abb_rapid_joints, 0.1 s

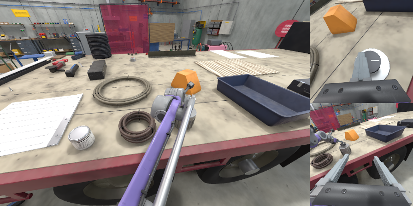R joints 28 -42 61 77 79 103, 277 -69 290, 59 75 -29, 70 -66 -27, 80. L joints 39 -21 81 16 33 152, 389 457 169, 68 41 -61, 38 -91 -19, 0. Torso joints 304. Camera -3 77 548, 36 71 -60, 89 -45 0
T_ROB_R: MoveAbsJ [28.4,-41.7,61.5,77.2,79.2,103.4], vmax, fine, tool0;
T_ROB_R: g_MoveTo 80.0;
T_ROB_L: MoveAbsJ [38.8,-20.6,80.6,15.7,33.0,151.5], vmax, fine, tool0;
T_ROB_L: g_MoveTo 0.0;
Set_torso [303.7];

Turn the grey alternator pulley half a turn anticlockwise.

T_ROB_R: MoveAbsJ [28.1,-41.7,61.4,77.2,78.9,103.5], vmax, fine, tool0;
T_ROB_L: MoveAbsJ [40.6,-21.5,80.6,17.7,34.2,148.6], vmax, fine, tool0;
